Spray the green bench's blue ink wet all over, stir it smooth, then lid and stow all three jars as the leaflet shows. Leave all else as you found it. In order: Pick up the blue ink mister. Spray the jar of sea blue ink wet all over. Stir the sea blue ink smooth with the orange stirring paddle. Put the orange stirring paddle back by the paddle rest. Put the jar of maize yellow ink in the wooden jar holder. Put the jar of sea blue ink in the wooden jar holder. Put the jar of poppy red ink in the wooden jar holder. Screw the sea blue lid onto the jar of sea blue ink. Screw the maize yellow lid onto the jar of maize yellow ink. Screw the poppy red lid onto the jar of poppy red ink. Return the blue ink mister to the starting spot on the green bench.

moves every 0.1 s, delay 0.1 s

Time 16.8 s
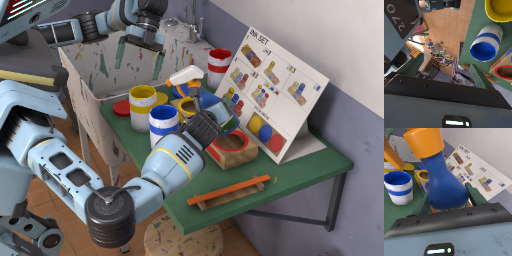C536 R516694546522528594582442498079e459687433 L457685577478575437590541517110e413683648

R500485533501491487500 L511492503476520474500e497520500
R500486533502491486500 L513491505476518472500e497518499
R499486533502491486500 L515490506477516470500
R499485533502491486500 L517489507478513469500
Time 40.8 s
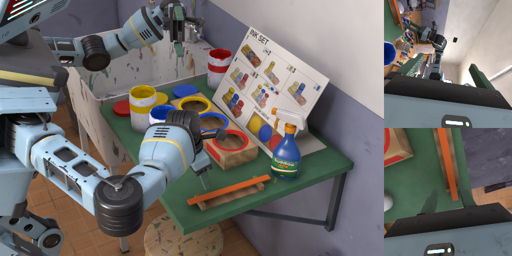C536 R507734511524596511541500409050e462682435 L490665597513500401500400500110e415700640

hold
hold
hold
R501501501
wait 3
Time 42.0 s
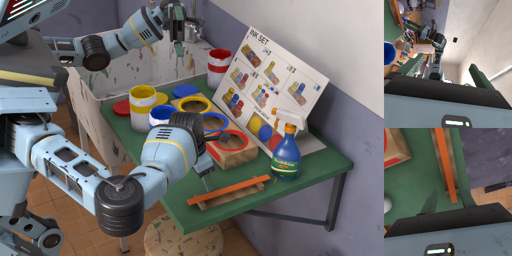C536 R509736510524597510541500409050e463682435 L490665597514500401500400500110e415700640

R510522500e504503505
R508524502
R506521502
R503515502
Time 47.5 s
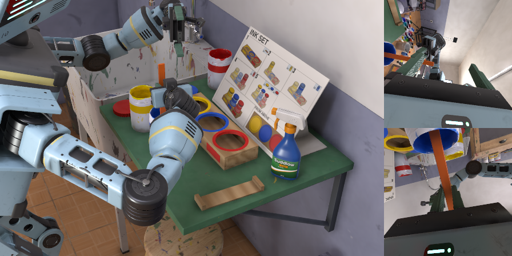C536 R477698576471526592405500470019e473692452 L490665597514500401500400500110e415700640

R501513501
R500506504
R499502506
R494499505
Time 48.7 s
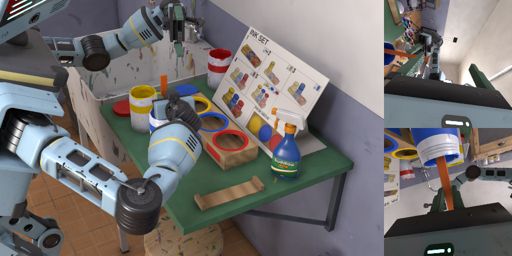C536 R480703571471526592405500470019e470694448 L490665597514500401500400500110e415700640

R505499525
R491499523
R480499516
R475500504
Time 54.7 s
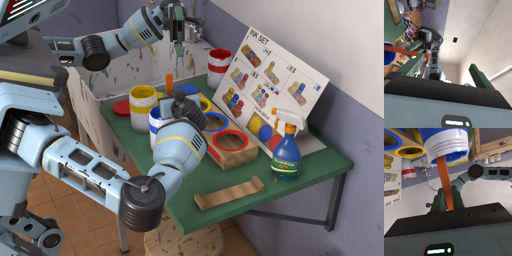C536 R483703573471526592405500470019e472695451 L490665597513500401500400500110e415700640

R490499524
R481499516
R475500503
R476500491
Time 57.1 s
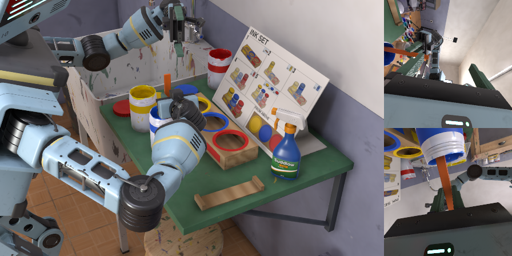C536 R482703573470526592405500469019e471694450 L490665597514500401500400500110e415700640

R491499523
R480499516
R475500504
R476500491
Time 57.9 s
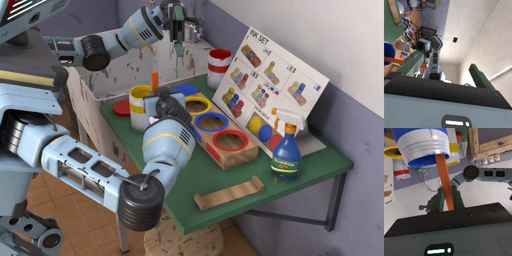C536 R473703573471526592405500470019e471693449 L490665597513500401500400500110e415700640

R525500496
R525500509
R516499520
R504499526
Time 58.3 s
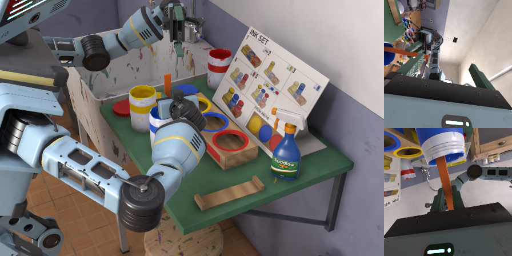C536 R482703573470526592405500469019e471694450 L490665597514500401500400500110e415700640

R491500523
R481500516
R475500503
R475499491
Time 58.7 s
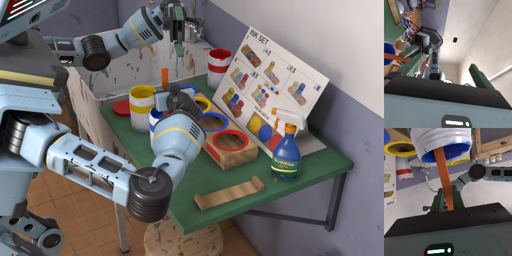C536 R478703582471526592405500470019e475695457 L490665597513500401500400500110e415700640

R484500480
R495501475
R509500477
R519500484
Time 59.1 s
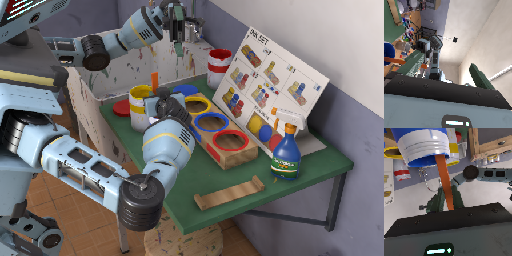C536 R473703573471526592405500470019e471693449 L490665597513500401500400500110e415700640

R525500497
R525500509
R516500520
R505500525
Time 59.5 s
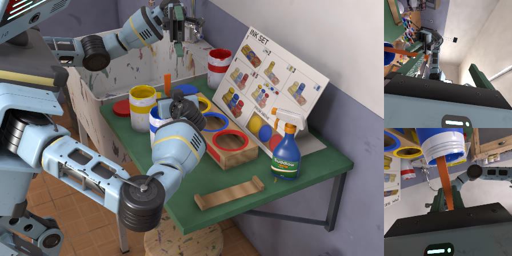C536 R482703573470526592405500469019e471694450 L490665597514500401500400500110e415700640

R491500523
R480499516
R475500503
R476499491
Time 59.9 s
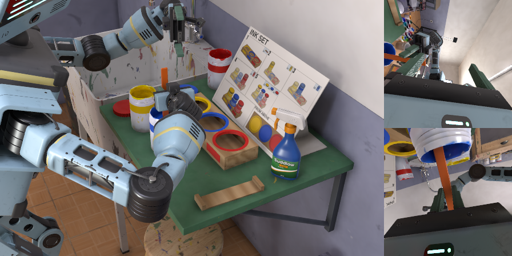C536 R477703582471526592405500470019e475694457 L490665597513500401500400500110e415700640

R484500480
R495500475
R509500477
R519500484
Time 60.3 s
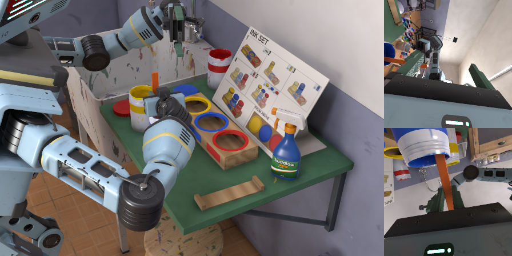C536 R473703573471526592405500470019e471693449 L490665597513500401500400500110e415700640

R525500496
R524500509
R516500520
R505500526
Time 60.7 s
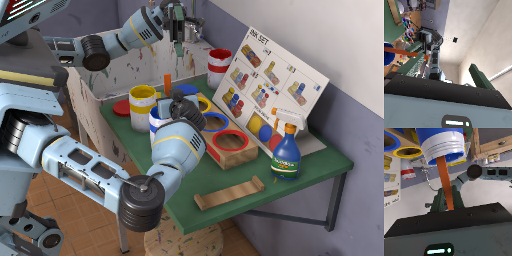C536 R482703573470526592405500469019e471694450 L490665597514500401500400500110e415700640

R491500523
R480499516
R475500503
R476500491
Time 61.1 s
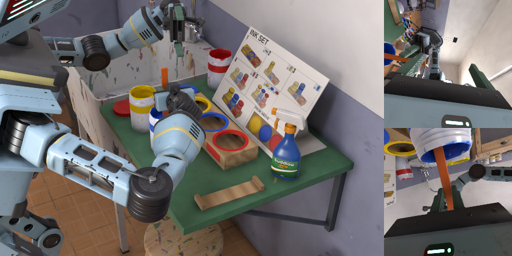C536 R477702582471526592405500470019e475694457 L490665597513500401500400500110e415700640

R488500482
R501500479
R511500485
R514500495
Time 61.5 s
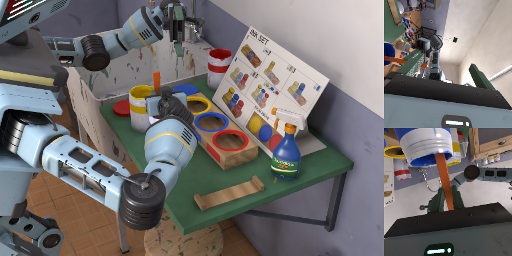C536 R474703574471526592405500470019e472693450 L490665597513500401500400500110e415700640

R510500504
R504500508
R501500506
hold
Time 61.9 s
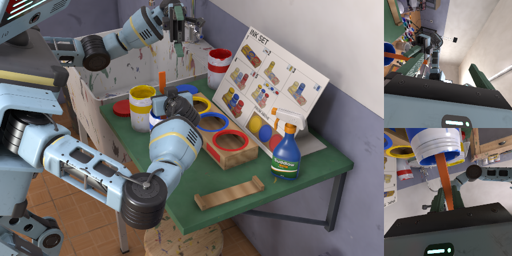C536 R478703576470526592405500469019e472694452 L490665597514500401500400500110e415700640

hold
hold
hold
hold
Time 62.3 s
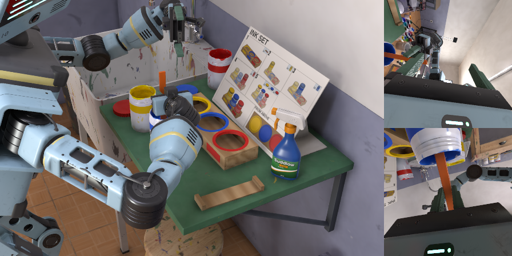C536 R478703576471526592405500470019e473694452 L490665597513500401500400500110e415700640

R500499500
hold
R500498500
R500497500
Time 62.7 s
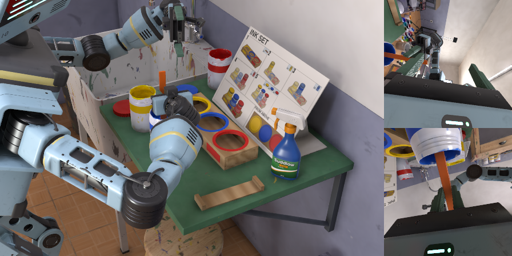C536 R478702576471526592405500470019e473694452 L490665597513500401500400500110e415700640

R500497500
R500497500
R500496500
R500496500
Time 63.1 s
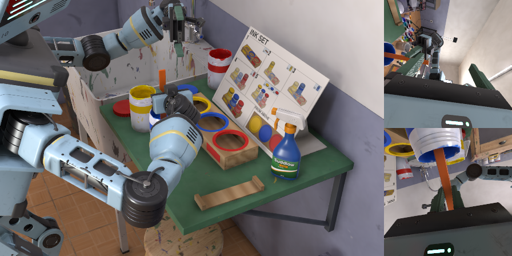C536 R478701576471526592405500470019e473693452 L490665597513500401500400500110e415700640

R500497500
R500497500
R500496500
R500496500
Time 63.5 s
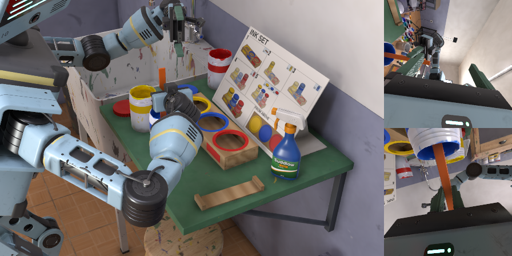C536 R478700576471526592405500470019e473693452 L490665597513500401500400500110e415700640

R500496500
R500497500
R500497500
R500497500
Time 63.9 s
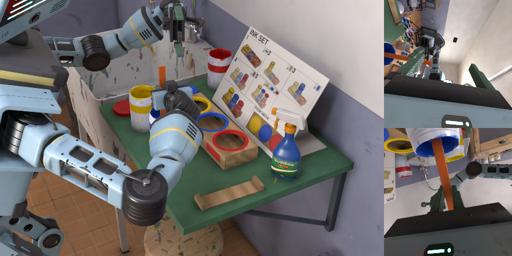C536 R478698576471526592405500470019e473692452 L490665597513500401500400500110e415700640

R500496500
R500496500
R500496500
R500497500
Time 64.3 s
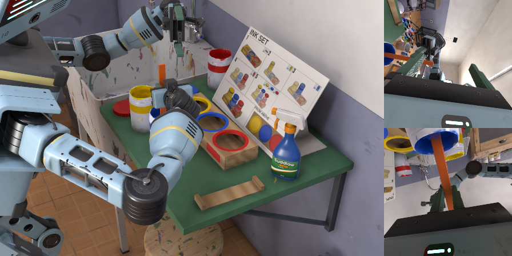C536 R478696576471526592405500470019e473691452 L490665597513500401500400500110e415700640

R500497500
R500497500
R500496500
R500496500
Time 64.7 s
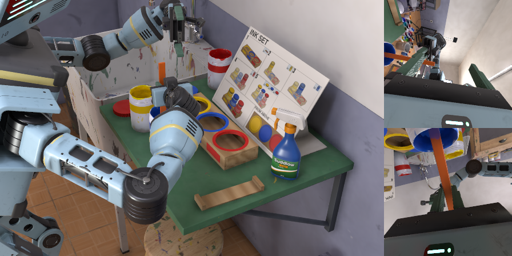C536 R478695576471526592405500470019e473691452 L490665597513500401500400500110e415700640

R499497500
R499497500
R500497499
R500496499
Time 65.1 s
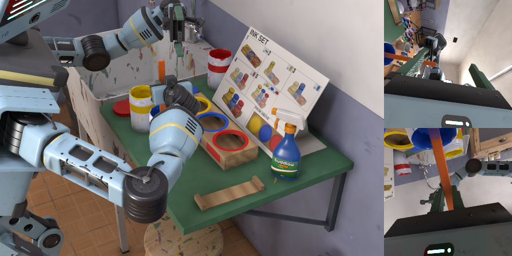C536 R477694576471526592405500470019e474690452 L490665597513500401500400500110e415700640

R500496500
R500496500
R500497500
R500497500
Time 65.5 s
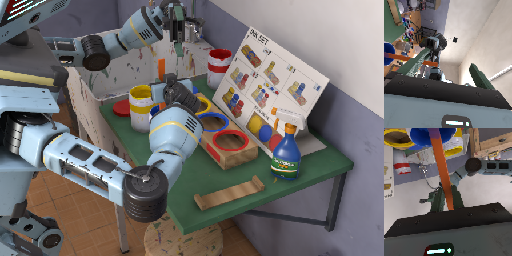C536 R478692576471526592405500470019e474689452 L490665597513500401500400500110e415700640

R500497500
R500496500
R500496500
R500496500
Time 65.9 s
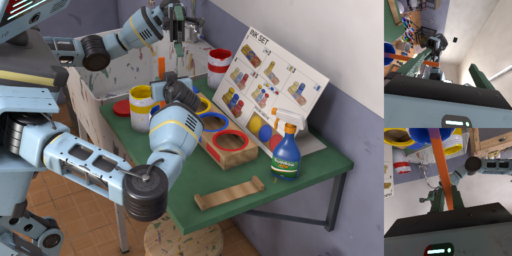C536 R478691576471526592405500470019e474689452 L490665597513500401500400500110e415700640

R500497500
R500497500
R500496500
R500496500
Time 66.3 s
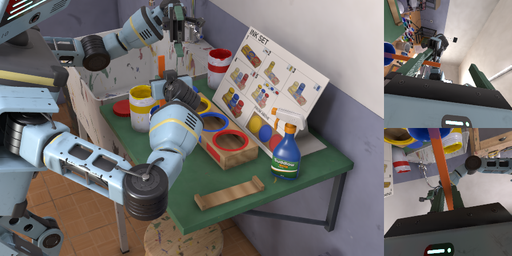C536 R478689576471526592405500470019e474688452 L490665597513500401500400500110e415700640

R500496501
R500497501
R500497500
R500497499
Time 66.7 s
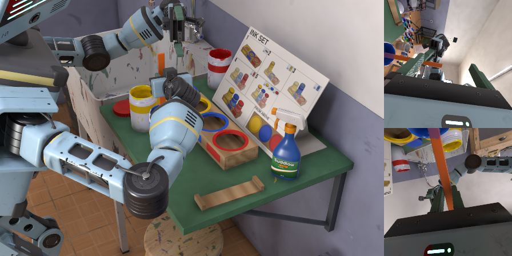C536 R478688576471526592405500470019e474687453 L490665597513500401500400500110e415700640

R500496499
R500496500
R500497500
R500497500
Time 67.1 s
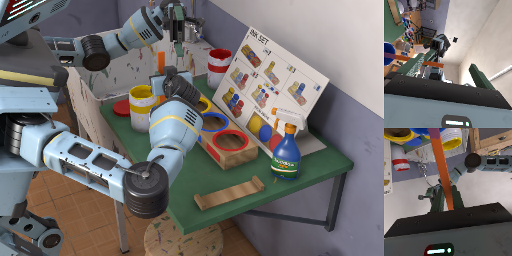C536 R478686576471526592405500470019e474687453 L490665597513500401500400500110e415700640

R500496500
R500496500
R500496500
R500496500
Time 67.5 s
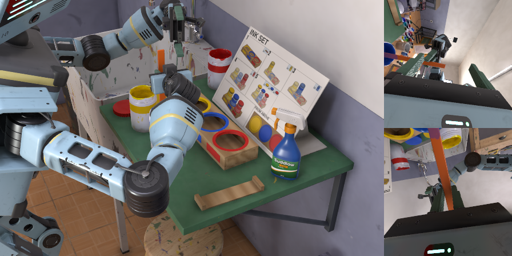C536 R478685576471526592405500470019e475686453 L490665597513500401500400500110e415700640

R500494500
R500490500
R500482500
R500474500
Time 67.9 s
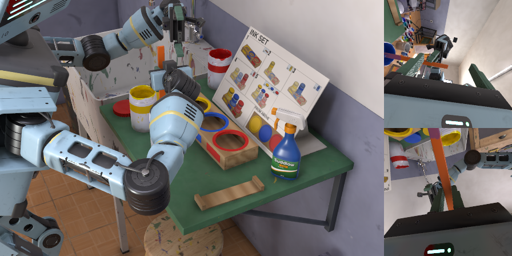C536 R478681576471526592405500470019e475685453 L490665597513500401500400500110e415700640

R499470500
R499471500
R500478500
R500486500
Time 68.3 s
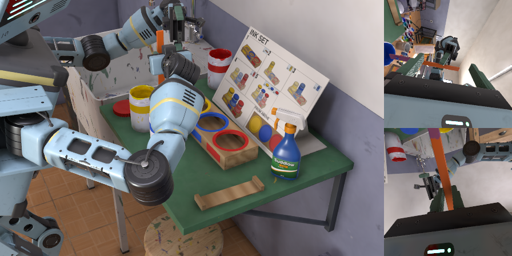C536 R478669576471526592405500470019e476680455 L490665597513500401500400500110e415700640

R500493500
hold
hold
hold
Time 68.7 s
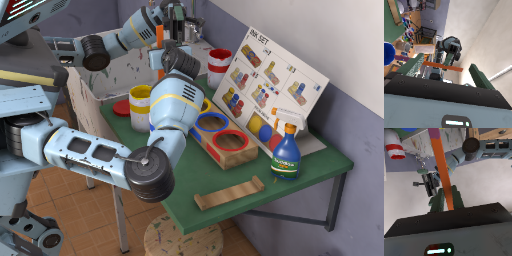C536 R478666576471525592405500470019e477678455 L490665597513500401500400500110e415700639

hold
hold
hold
hold
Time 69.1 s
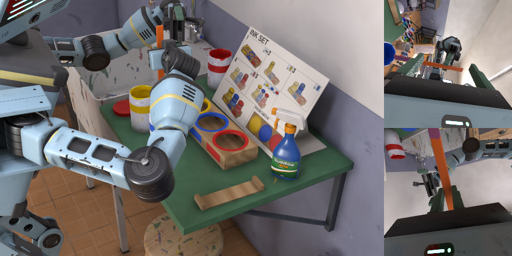C536 R478666576471525592405500470019e477678455 L490665597513500401500400500110e415700640

hold
hold
hold
R503501497498499495500
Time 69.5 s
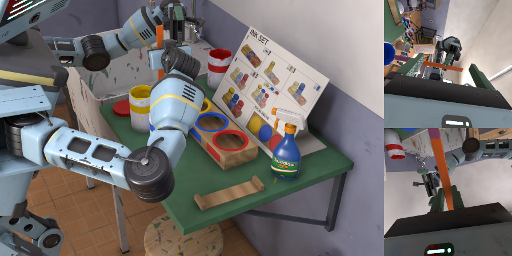C536 R478666576471525592405500470019e477678455 L490665597513500401500400500110e415700640

R506502492497498488500
R512506483496496479500
R517511474494494471500
R522517467492493467500
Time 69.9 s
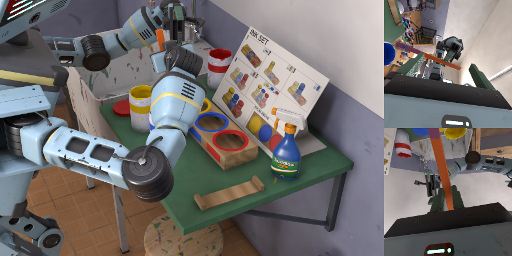C536 R481668571474537589408520465019e476677454 L490665597514500401500400500110e415700640

R524523463490491466500
R524532462488489467500e489495482
R524540464487488468500e489499483
R522547468487487470500e491504487
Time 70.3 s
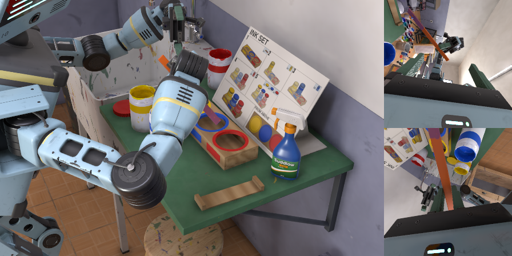C536 R491680555486560578434553447019e472675447 L490665597514500401500400500110e415700640

R520551471486486472500
R519553471484485474500
R518552470483484475500
R519552468482483476500
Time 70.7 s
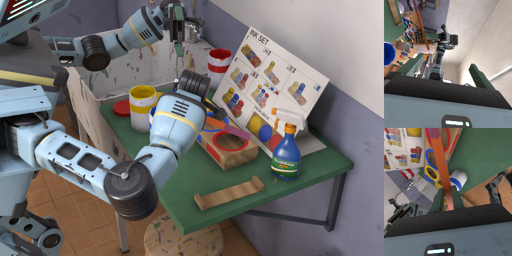C536 R500702541499580561472558423019e468677442 L490665597514500401500400500110e415700640

R519550466480482478500
R518548463478480480500
R518545462478480481500
R517541461478480484500
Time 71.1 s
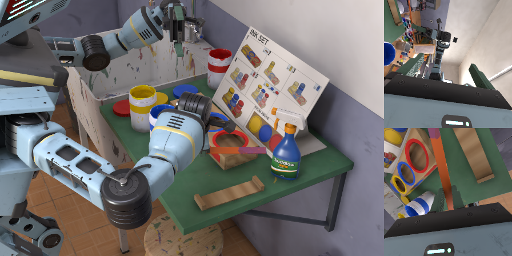C536 R508723525512593535513534407019e466680439 L490665597514500401500400500110e415700640

R515536463478481487500e498501498
R512526472483486491500
R507515483490492494500
R503508492495496497500
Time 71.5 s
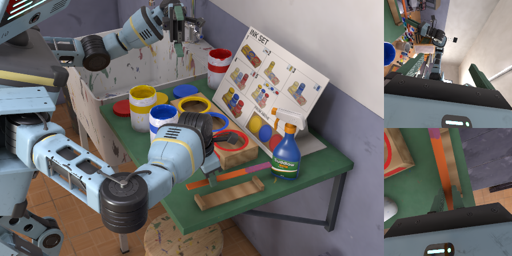C536 R514737511522597513539503408019e464681437 L490665597514500401500400500110e415700640

hold
hold
hold
hold
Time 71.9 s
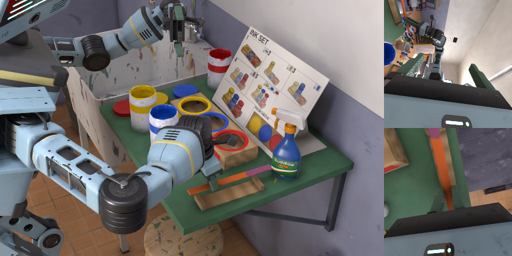C536 R514738510523597510541500409019e464682437 L490665597514500401500400500110e415700640

hold
hold
hold
hold
